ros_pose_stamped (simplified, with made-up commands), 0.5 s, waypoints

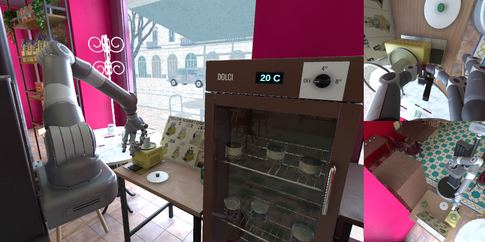R 486 421 194, 25 15 -96, -93 -23 -27, 7, tips 0 -16 175, 30 95 176, 0 14 177, -30 100 175. Base. Camera -32 -650 639, 60 76 -26, 78 -62 -1
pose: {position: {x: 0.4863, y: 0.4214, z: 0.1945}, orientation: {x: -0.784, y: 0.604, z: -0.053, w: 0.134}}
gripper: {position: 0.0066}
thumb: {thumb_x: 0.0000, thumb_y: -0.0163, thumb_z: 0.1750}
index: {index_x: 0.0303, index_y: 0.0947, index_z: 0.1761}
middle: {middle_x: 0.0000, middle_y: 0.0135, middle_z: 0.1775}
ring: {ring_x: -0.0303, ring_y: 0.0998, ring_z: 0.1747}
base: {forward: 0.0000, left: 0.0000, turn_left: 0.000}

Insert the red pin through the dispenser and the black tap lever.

pose: {position: {x: 0.4853, y: 0.4272, z: 0.1947}, orientation: {x: -0.784, y: 0.604, z: -0.050, w: 0.131}}
gripper: {position: 0.0000}
thumb: {thumb_x: 0.0000, thumb_y: -0.0082, thumb_z: 0.1723}
index: {index_x: 0.0303, index_y: 0.0943, index_z: 0.1762}
middle: {middle_x: 0.0000, middle_y: 0.0012, middle_z: 0.1724}
ring: {ring_x: -0.0303, ring_y: 0.0996, ring_z: 0.1748}
